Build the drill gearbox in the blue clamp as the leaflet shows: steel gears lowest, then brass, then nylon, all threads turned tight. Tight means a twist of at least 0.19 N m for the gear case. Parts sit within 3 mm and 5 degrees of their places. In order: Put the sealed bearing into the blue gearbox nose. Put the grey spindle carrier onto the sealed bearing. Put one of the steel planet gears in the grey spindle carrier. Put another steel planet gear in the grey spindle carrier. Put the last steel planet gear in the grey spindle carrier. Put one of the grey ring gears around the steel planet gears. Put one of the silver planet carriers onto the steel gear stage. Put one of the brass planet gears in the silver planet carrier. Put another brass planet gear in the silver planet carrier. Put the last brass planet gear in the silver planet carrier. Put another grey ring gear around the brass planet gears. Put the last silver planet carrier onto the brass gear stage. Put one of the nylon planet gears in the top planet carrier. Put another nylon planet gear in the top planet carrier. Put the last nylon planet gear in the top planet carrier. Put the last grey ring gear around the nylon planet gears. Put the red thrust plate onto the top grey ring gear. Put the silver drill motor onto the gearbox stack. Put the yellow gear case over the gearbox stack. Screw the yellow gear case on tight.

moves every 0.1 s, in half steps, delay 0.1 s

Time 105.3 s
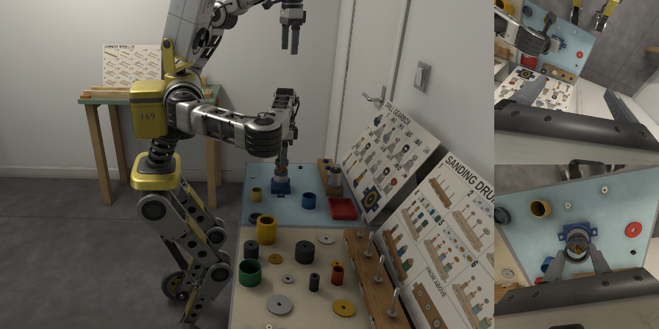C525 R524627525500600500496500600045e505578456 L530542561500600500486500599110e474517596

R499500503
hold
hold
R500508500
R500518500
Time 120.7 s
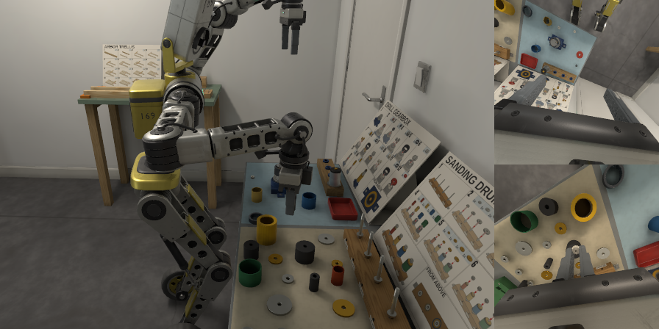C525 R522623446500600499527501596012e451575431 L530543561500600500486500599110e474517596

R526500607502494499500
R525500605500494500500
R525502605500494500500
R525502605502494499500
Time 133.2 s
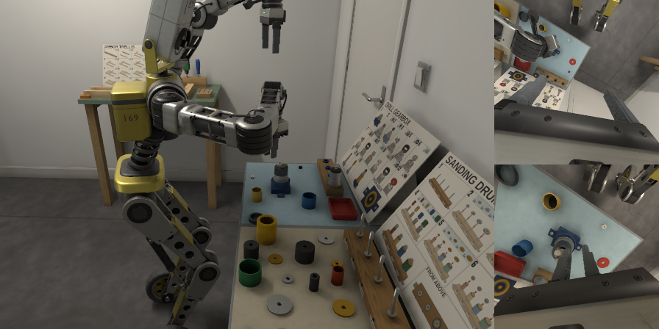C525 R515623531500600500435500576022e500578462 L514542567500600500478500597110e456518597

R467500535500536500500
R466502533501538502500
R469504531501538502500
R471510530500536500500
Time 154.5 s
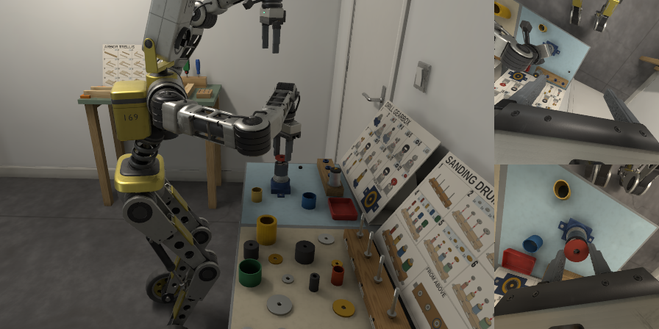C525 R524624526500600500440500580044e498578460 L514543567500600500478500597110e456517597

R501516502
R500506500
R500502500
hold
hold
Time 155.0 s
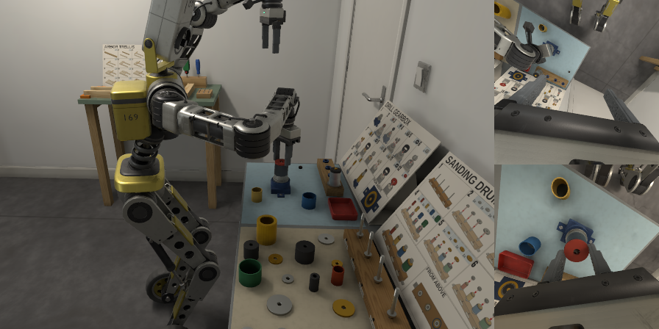C525 R524627526500600500440500580044e498580460 L514543567500600500478500597110e456517597

R500502500500500500511
Re500494500
hold
hold
R500492500
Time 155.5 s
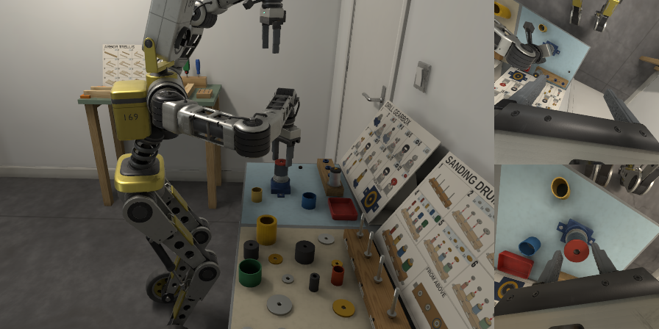C525 R524627526500600500440500580055e498579459 L515543567500600500478500597110e456516597

R500480500
R512474500500504500500
R533478497500510500500
R552486494500520500500
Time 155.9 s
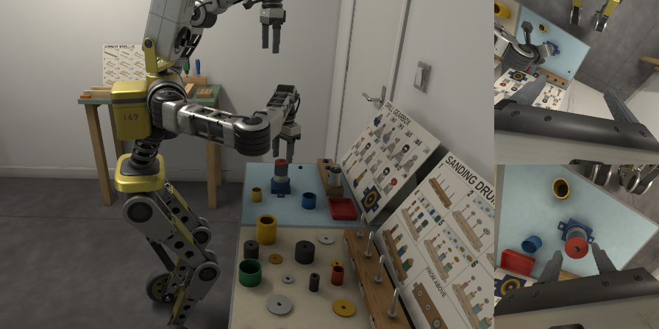C525 R525624526500600500441500581055e498578460 L514542567500600500478500597110e456516597

R563492494500530500500
R572496493500534500500
R578500492500536500500
R582500490499538498500
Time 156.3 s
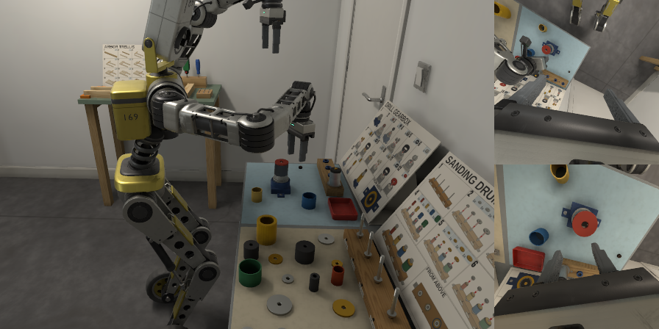C525 R538622525499600500458500591055e501577464 L514542567500600500478500597110e456516597

R582500490499538498500e523492536
R580500491501536497500e520490539
R577502493501536497500
R566504495499534498500
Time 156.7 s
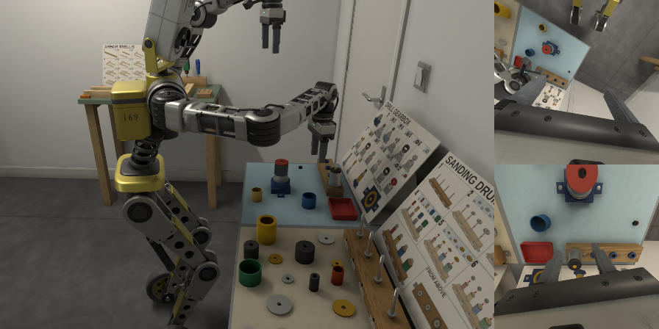C525 R555622523499600500484500599055e506576472 L515543567500600500478500597110e456517597

R551504496499526498500
R536506495499516498500
R526510497
R517512497500502500500
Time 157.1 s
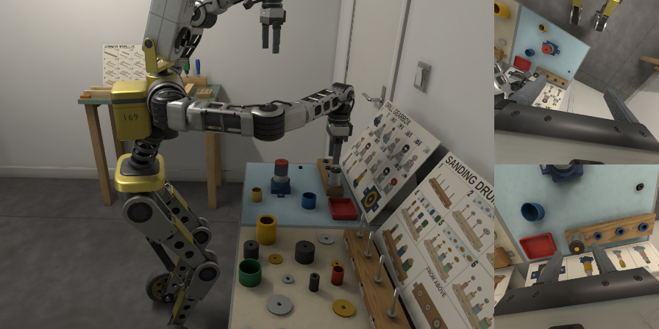C525 R566623522500600500503500600055e509576480 L515543567500600500478500597110e456516597

R509510500
hold
R500502500
hold
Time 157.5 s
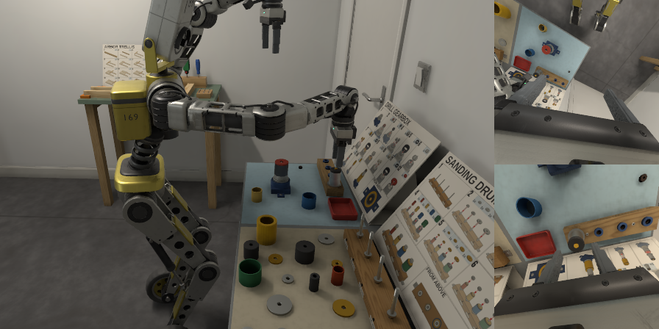C525 R569625521499600500505500600055e510577482 L515543567500600500478500597110e456516597

hold
hold
R500522500500500500493
R500544500
R499550498
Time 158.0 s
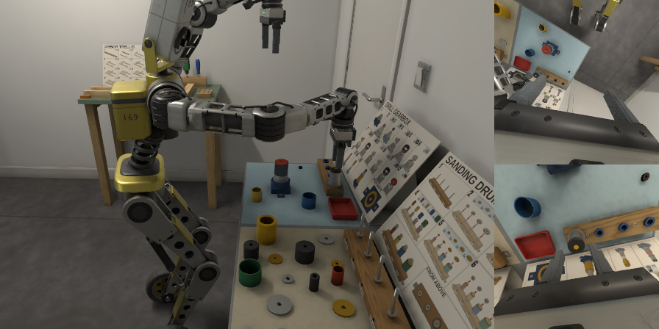C525 R569628521500600500505500600048e510577482 L514542567500600500478500597110e456516597

R500542500
R498532501
R500524500
R500512500
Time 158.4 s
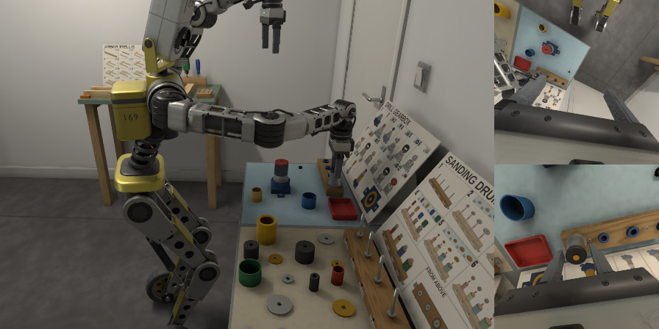C525 R569636521500600500505500600048e509582481 L515543567500600500478500597110e456516597

hold
hold
R500500500
R500500500500500500460
R500500500500500500460
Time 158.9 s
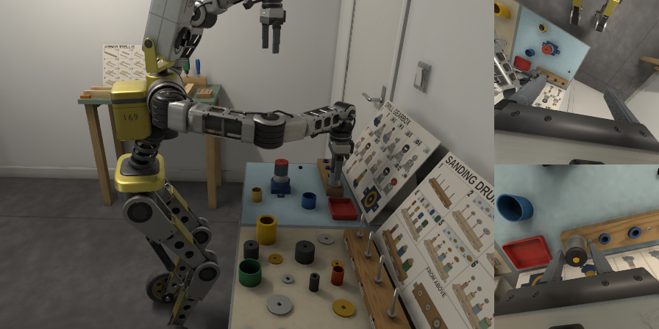C525 R569637521500600500505500600048e509583481 L515543567500600500478500597110e456516597

R500500500500500500460
R500500500500500500490
R500496500500500500490
R500478500500500500490
R500454500e501472497
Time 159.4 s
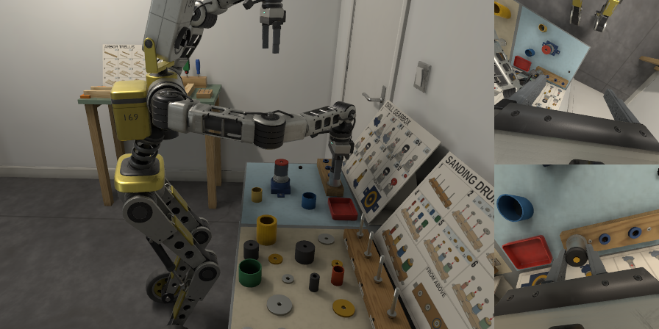C525 R569637521500600500505500600036e509583481 L515543567500600500478500597110e456516597

R498430501
R494414501
R480408502500498500500
R463414503500496500500
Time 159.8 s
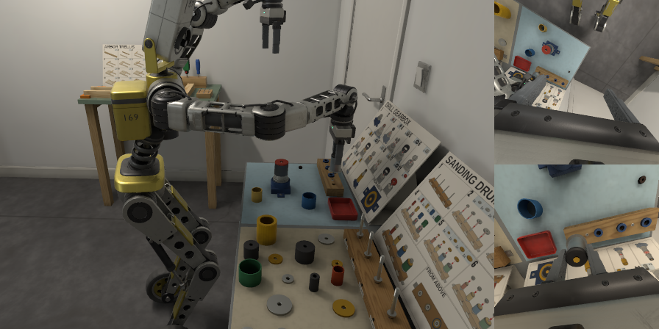C525 R568621522500600500505500600036e509576481 L515543567500600500478500597110e456517597

R437440506500488500500
R414468507500482500500
R402488510501482502500e472496442
R400498511501482502500e474500450
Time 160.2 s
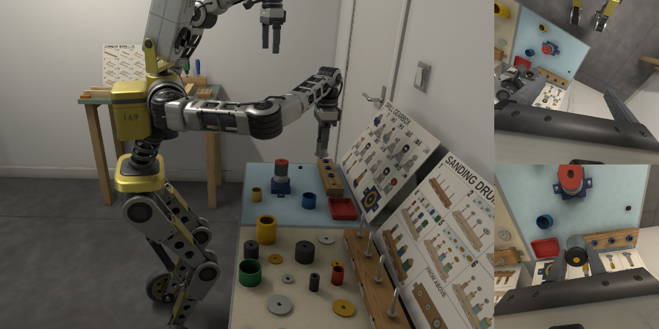C525 R553610523501600500495500600036e506572473 L515543567500600500478500598110e456517597

R401502512501482502500e476506458
R405504511499484503500e480508465
R420504509499486503500e483504475 Le500498500
R439504507501490502500
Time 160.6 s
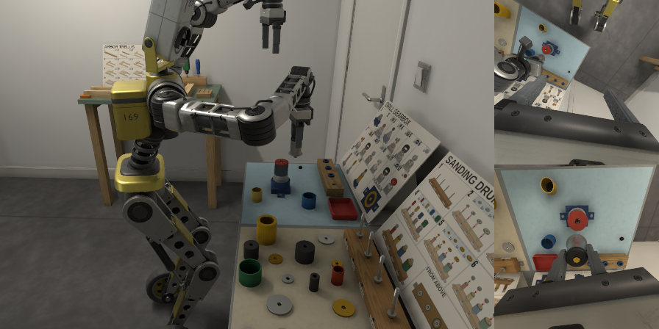C525 R535611525501600500484500599036e501573464 L515543567500600500478500598110e456516597

R459504505501494502500
R476500502500496500500
R485500502
R492500502500498500500
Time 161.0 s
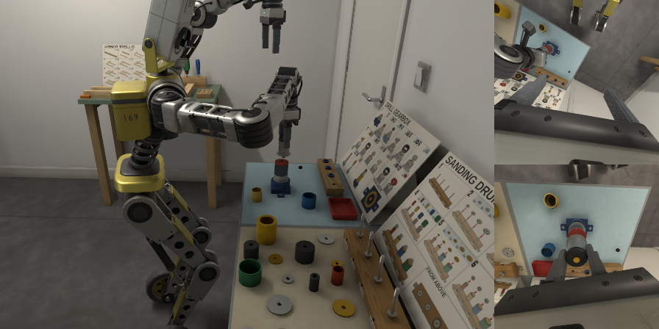C525 R525611526500600500478500598036e499573461 L515543567500600500478500597110e456517597

R497500502
hold
hold
hold
R500510500
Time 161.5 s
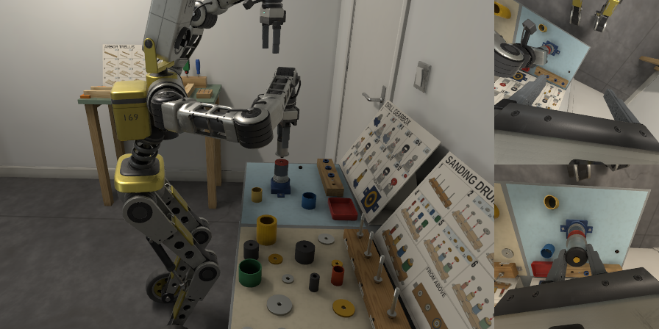C525 R524611526500600500478500597036e499573461 L515543567500600500478500597110e456517597

R500522500
R499522498
R499516498
R500514500
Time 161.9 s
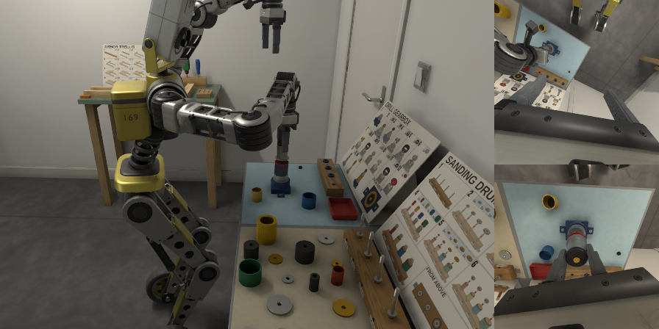C525 R524615526500600500478500597036e499575460 L515543567500600500478500598110e456517597

R500516500
R500512500
hold
hold
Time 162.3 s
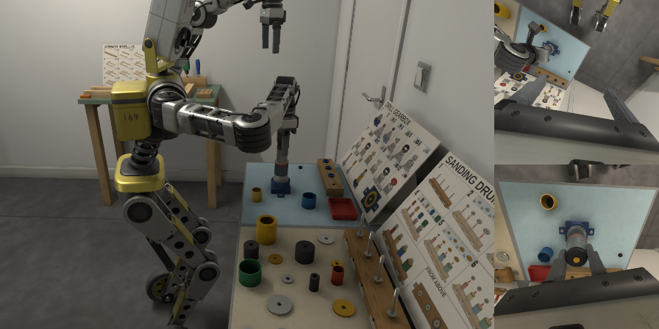C525 R524618526500600500478500597036e498576460 L515543567500600500478500597110e456517597

R500500500500500500532
hold
hold
hold
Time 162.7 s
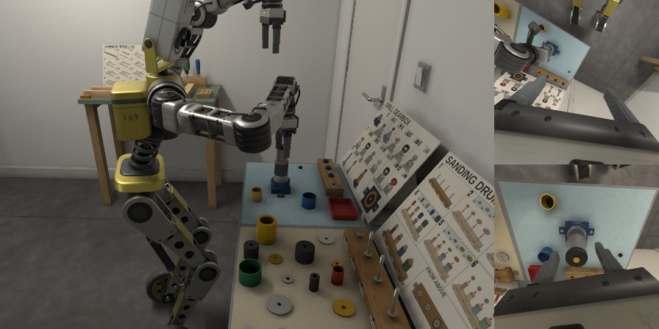C525 R524618526500600500478500597068e498576460 L515543567500600500478500597110e456517597

R500490500
R500472500
R501458502
R501456502
R497462483500496500500
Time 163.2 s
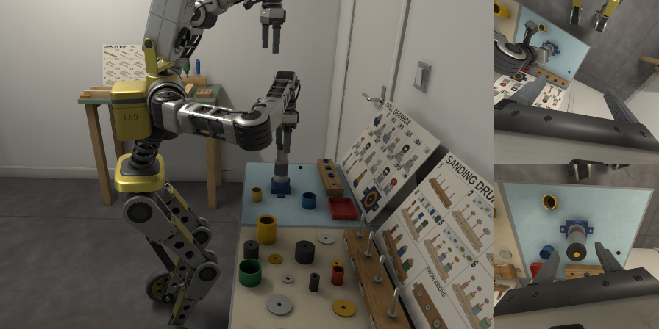C525 R524614526500600500478500597068e499574460 L515543567500600500478500597110e456517597

R490472455500490500500
R484484435500482500500
R484494431500472500500
R483498425499464503500
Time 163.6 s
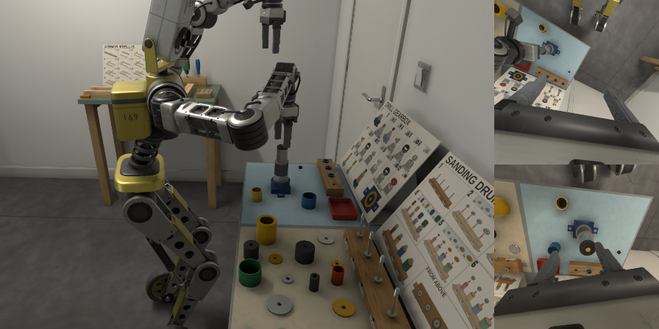C525 R523607518501600500471500596068e494573455 L514543567500600500478500598110e456517597

R480500412498462501500
R478500404500462500500
R476500401500462500500
R478500400500462500500
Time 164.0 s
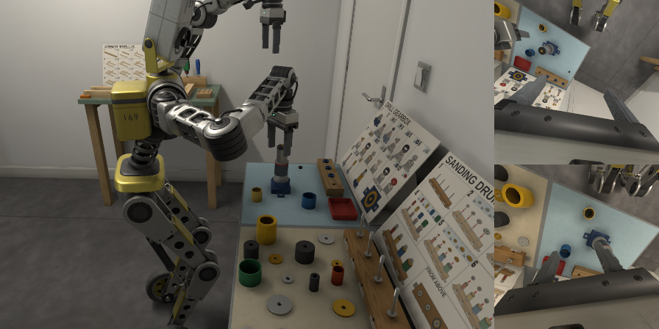C525 R519607503500600500449500586068e480574443 L515543567500600500478500597110e456517597

R478500400498460501500
R479500402498460501500
R478502404498462501500
R480508412500462500500
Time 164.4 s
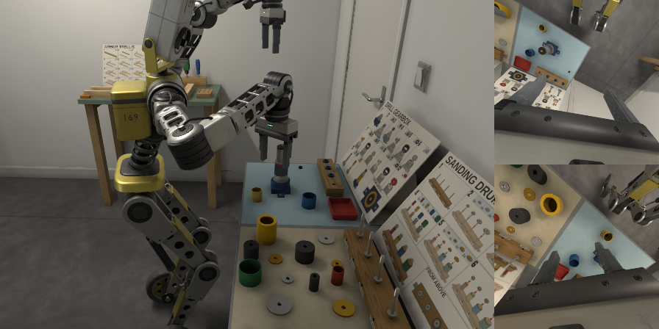C525 R513607478500600500424500565068e462575434 L515543567500600500478500597110e456517597

R483516425500460500500
R485536437498468501500e446506489
R489562444498480501500e449508492
R490576455499490498500e456504495
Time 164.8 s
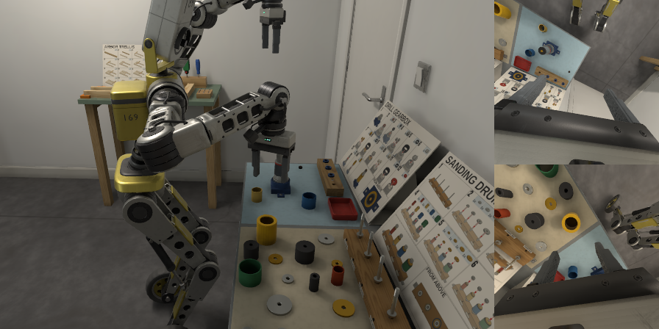C525 R509611462500600500410499543068e447575430 L514542567500600500478500597110e456517597

R494578473
R496566489
R498546497
R500526500500500500500
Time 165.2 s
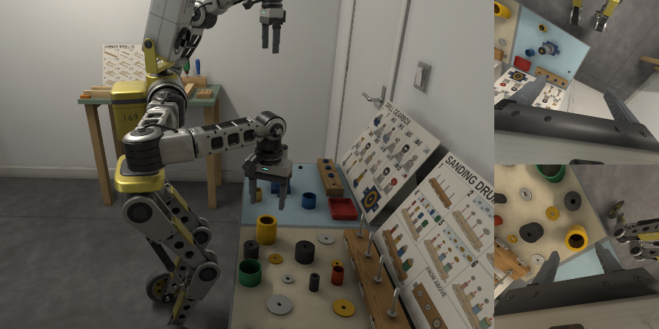C525 R508627455500600500408500539068e440575430 L514543567500600500478500597110e456517597

R501512502
R500506500
hold
R500500500
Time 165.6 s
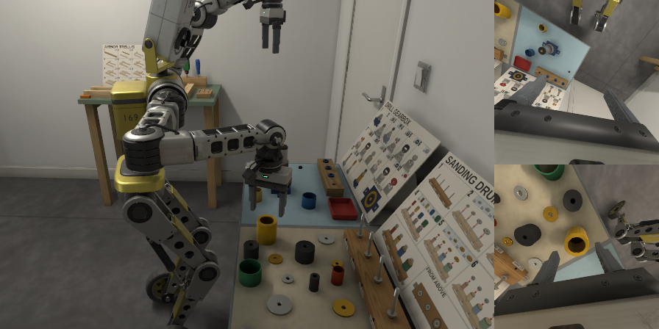C525 R508630455500600500408500539068e440575430 L515543567500600500478500597110e456517597

hold
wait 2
R500522500
R500544500
R501548502
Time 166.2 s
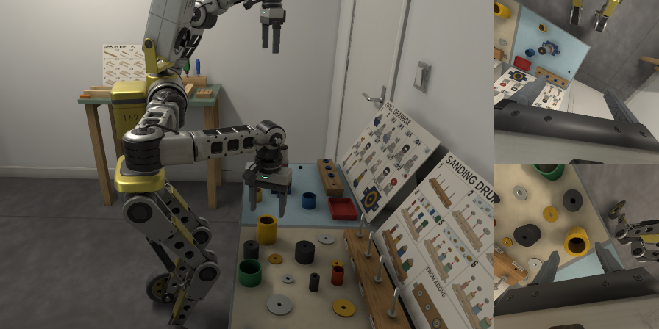C525 R508632455500600500408500539068e440575430 L514542567500600500478500597110e456517597

R501542502
R500532500
R500524500
hold
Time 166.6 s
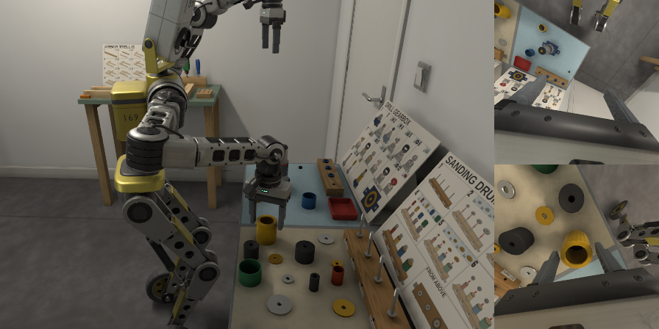C525 R508641455500600500408500539068e442574430 L515543567500600500478500597110e456517597

hold
R500500500
hold
R500500500500500500460
R500500500500500500460
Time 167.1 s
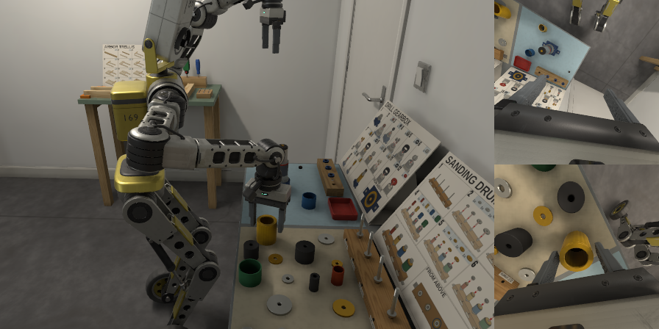C525 R508643455500600500408500539068e442574430 L514543567500600500478500597110e456517597

R500500500500500500460
R500500500500500500490
R500496500500500500490
R500484500500500500490
R500466500
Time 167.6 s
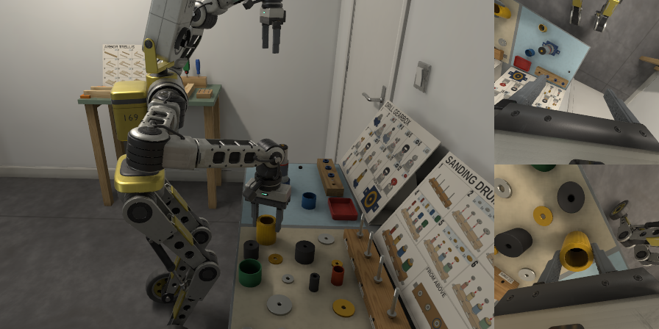C525 R508643455500600500408500539054e442574430 L515543567500600500478500597110e456517597

R500438500
R500412500e497508499
R500396500
R501390502
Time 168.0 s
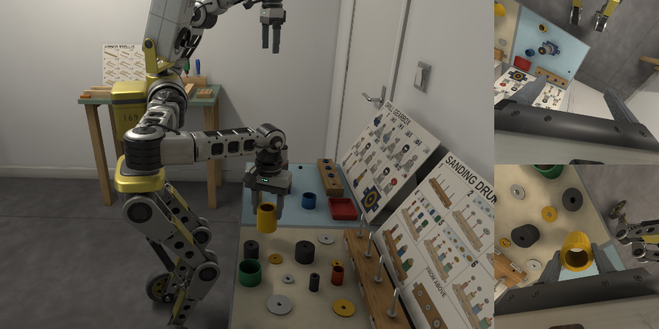C525 R508630455500600500408500539054e440575430 L515543567500600500478500598110e456517597

R501392511
R506396522499498503500
R510418538498486501500
R514446552500474500500
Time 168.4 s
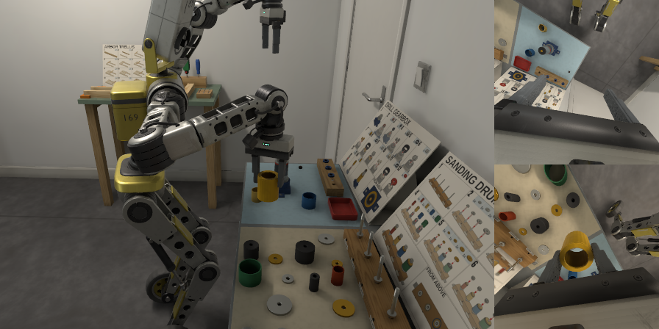C525 R509607458500600500408500538054e446575430 L514543567500600500478500597110e456517597

R513468564500466500500
R515482570501462502500
R518492577500462500500
R519500581500462500500
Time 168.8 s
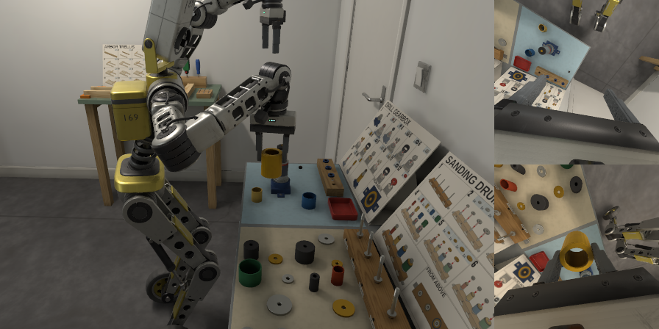C525 R511598470500600500401500516054e458574433 L514543567500600500478500597110e456517597

R518502584500460500500
R520502583503460501500e564490532
R520500583502462499500
R520500583502462499500
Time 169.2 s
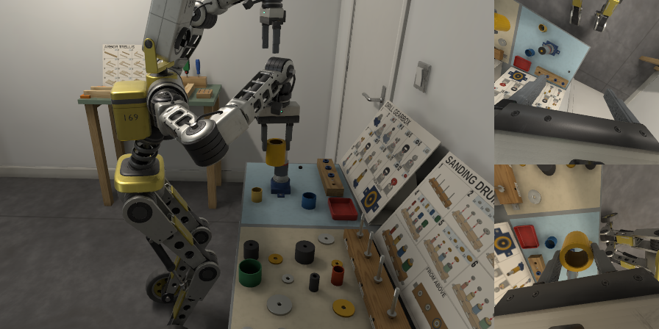C525 R515599488499600500401499486054e473573438 L515543567500600500478500597110e456517597

R518502584500462500500
R520502583500462500500e564488551
R520502583500462500500e554472550
R519502581502462499500e546470548
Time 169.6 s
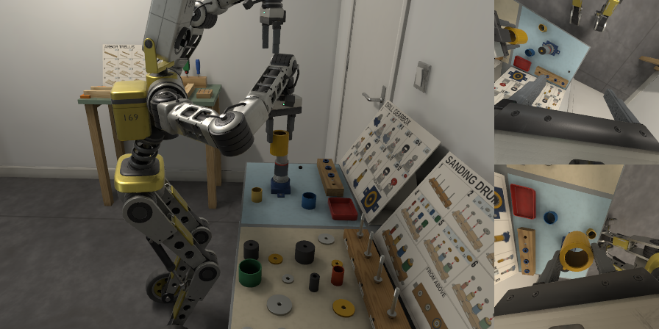C525 R520599506499600499409499459054e487571448 L515543567500600500478500597110e456517597

R516500573502466499500e542478550
R512500562500470500500e535480545
R509502543500480500500e522484531
R506500527502488499500e510484517
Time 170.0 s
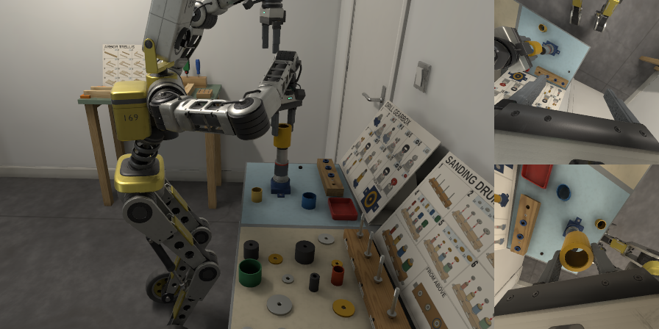C525 R523599522499600499422499437054e497566459 L515543567500600500478500598110e456517597

R503500514502494499500
R502500508500496500500
hold
hold
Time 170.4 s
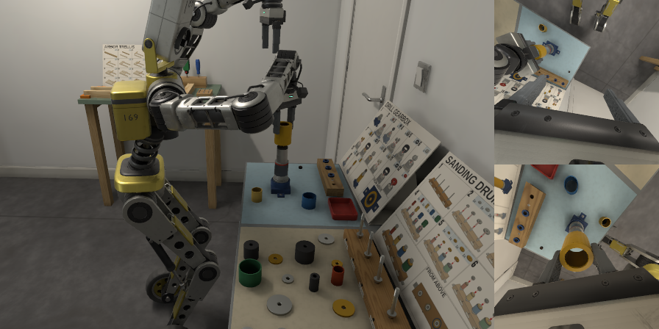C525 R524599526500600500426500432054e498564462 L514542567500600500478500597110e456517597

hold
R499508498
R498516501
R500520500
